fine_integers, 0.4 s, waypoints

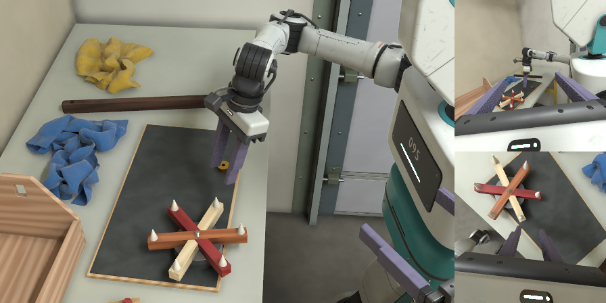R 472 -146 123, 23 6 -97, 46 -89 6, 46. L 244 205 346, 39 -92 -7, -92 -39 1, 128. Base. Camera 540 700 940, -7 -74 -67, -100 9 0
47232,-14566,12265,30267,7510,3783,4628,24389,20483,34609,15629,-10237,14498,12800,0,0,0

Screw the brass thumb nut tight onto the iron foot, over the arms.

46408,-23751,10224,28616,12911,655,4627,24387,20482,34608,15635,-10240,14498,12800,-6,-5,2
